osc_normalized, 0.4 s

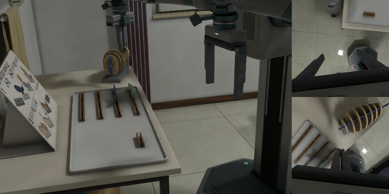R 489 -419 925, 0 0 -100, -92 -39 0, 5. L 470 377 985, 0 0 -100, 0 -100 0, 128. Base. Camera 1045 1214 1353, -35 -86 -36, -92 39 -5

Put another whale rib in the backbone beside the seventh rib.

[-0.122, -0.575, 0.109, 0.002, -0.001, 0.326, 1.00, 0.000, -0.002, 0.001, 0.000, 0.000, 0.000, -1.00, 0.000, 0.000, 0.000]
